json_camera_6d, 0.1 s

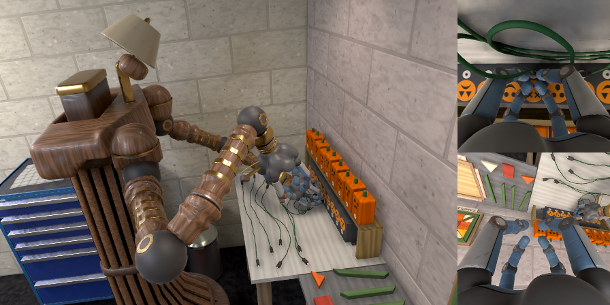R 206 112 1021, 50 70 51, 35 -70 62, 35, tips 0 -28 179, 27 0 178, 0 27 178, -27 0 178. L 438 217 1572, 86 45 24, -37 24 90, 15, tips 0 21 177, 21 -5 177, 2 -14 173, -14 2 173. Base. Camera 986, -10 -89 -44
{"right": {"position": [0.206, 0.112, 1.021], "rotation": [-0.790, 0.137, 0.598, 0.349, -0.701, 0.622], "gripper": 0.035, "thumb": [0.000, -0.028, 0.179], "index": [0.027, 0.000, 0.178], "middle": [0.000, 0.027, 0.178], "ring": [-0.027, 0.000, 0.178]}, "left": {"position": [0.438, 0.217, 1.572], "rotation": [-0.352, 0.859, -0.372, -0.374, 0.236, 0.897], "gripper": 0.015, "thumb": [0.000, 0.021, 0.177], "index": [0.021, -0.005, 0.177], "middle": [0.002, -0.014, 0.173], "ring": [-0.014, 0.002, 0.173]}, "base": [0.000, 0.000, 0.000]}

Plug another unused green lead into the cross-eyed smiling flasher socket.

{"right": {"position": [0.206, 0.112, 1.021], "rotation": [-0.790, 0.138, 0.598, 0.349, -0.700, 0.622], "gripper": 0.036, "thumb": [0.000, -0.027, 0.179], "index": [0.027, 0.000, 0.179], "middle": [0.000, 0.027, 0.179], "ring": [-0.027, 0.000, 0.179]}, "left": {"position": [0.423, 0.206, 1.564], "rotation": [-0.358, 0.858, -0.369, -0.368, 0.233, 0.900], "gripper": 0.032, "thumb": [0.000, 0.027, 0.178], "index": [0.026, -0.002, 0.179], "middle": [0.000, -0.025, 0.178], "ring": [-0.025, 0.000, 0.178]}, "base": [0.000, 0.000, 0.000]}
